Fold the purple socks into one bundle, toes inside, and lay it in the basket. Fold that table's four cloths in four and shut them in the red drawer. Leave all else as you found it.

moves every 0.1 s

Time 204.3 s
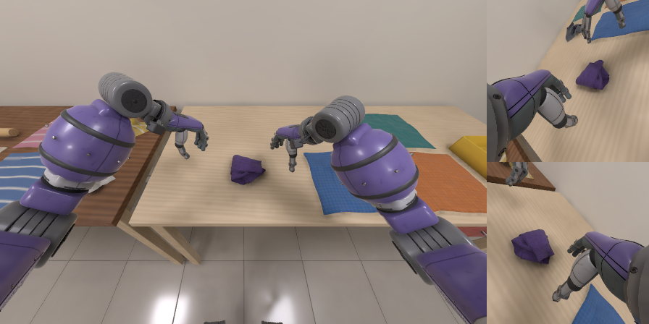C548 R530594340500600500464500593092t515493624i521600625m504600625r487600622e583581270 L461586340496600496436494424040t515481624i521426626m504426626r487425622e406573274 E500548

R472503509500502500500i500503500m500503500 L472498489501484499500
R471505509500502500500t500497500m500504500r500503500 L472498489501484499500
R472505509500503500500t500499500m500501500 L474498489502484499500
R474507508500503500500t500498500i500501500m500502500r500503500 L476498489502484500500
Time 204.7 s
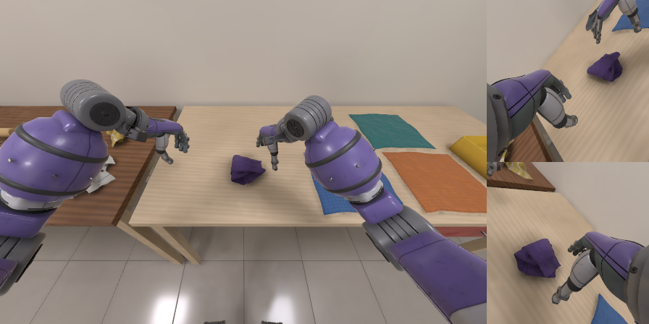C548 R519595344500600499467501594096t515491624i521603625m504603625r487603622e573582276 L451585336498600497453497412040t515481624i521426626m504426626r487425622e398573265 E500548

R476507508501503500500r500502500 L478499489501484499500
R479509507501503501500t500498499i500502499m500503500r500502500 L480499490501484499500
R482512505 L483500491501484499500
R486521503500501500500 L487500492501485500500
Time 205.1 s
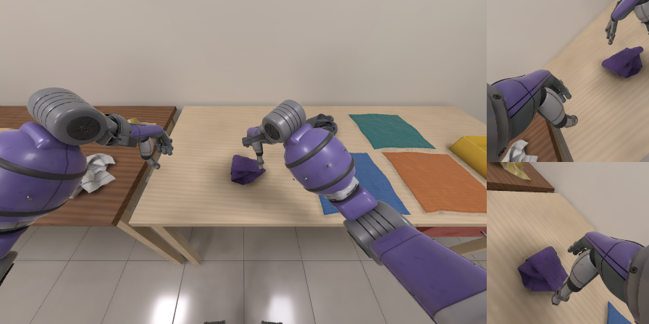C548 R510599347500600500471500596096t515489623i521603625m504606625r487606622e565583278 L442585332500600500475500403040t515481624i521426626m504426626r487425622e393573257 E500548

R490529503 L491500492500485500500
R493530502 L494500494500487500500
R496525501 L496500496500491500500
R498514500 L498500498500495500500
